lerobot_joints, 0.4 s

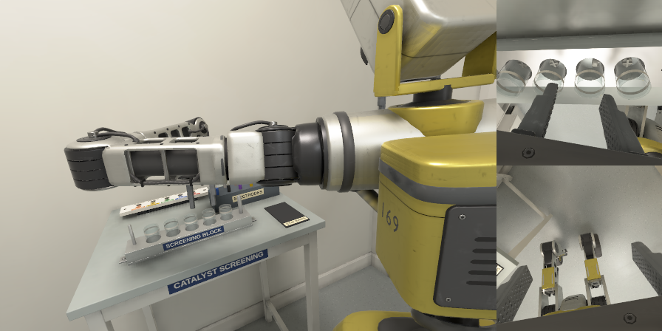R joints 136 33 -105 97 -51 97 -119, 384 -126 279, 0 0 -100, 0 -100 0, 110. L joints 73 104 -69 118 -73 110 32, 212 442 94, -35 -9 -93, 26 -97 0, 47. Torso joints 350. Base. Camera -318 195 346, 94 19 -27, 17 -98 -11
{"right_j1.pos": 136.2, "right_j2.pos": 32.9, "right_j3.pos": -104.8, "right_j4.pos": 96.8, "right_j5.pos": -50.9, "right_j6.pos": 97.4, "right_j7.pos": -118.6, "right_grip.pos": 100, "left_j1.pos": 72.5, "left_j2.pos": 104.0, "left_j3.pos": -68.6, "left_j4.pos": 118.0, "left_j5.pos": -73.5, "left_j6.pos": 110.2, "left_j7.pos": 31.9, "left_grip.pos": 43, "t1.pos": 350.1, "forward.pos": 0.0, "left.pos": 0.0, "turn_left.pos": 0.0}

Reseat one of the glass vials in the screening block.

{"right_j1.pos": 136.2, "right_j2.pos": 32.9, "right_j3.pos": -104.8, "right_j4.pos": 96.9, "right_j5.pos": -50.9, "right_j6.pos": 97.3, "right_j7.pos": -118.6, "right_grip.pos": 100, "left_j1.pos": 74.8, "left_j2.pos": 104.7, "left_j3.pos": -71.8, "left_j4.pos": 113.9, "left_j5.pos": -68.4, "left_j6.pos": 109.1, "left_j7.pos": 45.3, "left_grip.pos": 43, "t1.pos": 350.6, "forward.pos": 0.0, "left.pos": 0.0, "turn_left.pos": 0.0}
